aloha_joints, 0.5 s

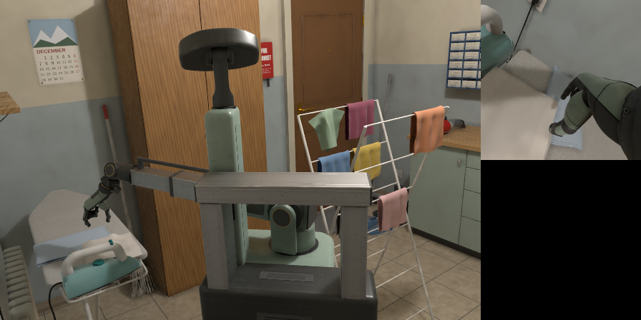R joints -75 94 170 170 21 -65 -54, 198 811 999, 16 5 -99, -53 85 -4, 39, tips 14 9 124, 15 84 125, 6 43 74, -10 41 66. Torso joints 644. Camera -1105 -122 1656, 93 23 -28, 22 -97 -7
[-1.313, 1.643, 0.170, 0.170, 0.372, -1.138, -0.945, 0.41, 0.014, 0.009, 0.124, 0.015, 0.084, 0.125, 0.006, 0.043, 0.074, -0.010, 0.041, 0.066, 0.644]

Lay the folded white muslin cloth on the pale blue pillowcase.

[-1.358, 1.568, 0.195, 0.195, 0.366, -1.090, -0.948, 0.41, 0.014, 0.009, 0.124, 0.015, 0.084, 0.125, 0.006, 0.043, 0.074, -0.010, 0.041, 0.066, 0.644]
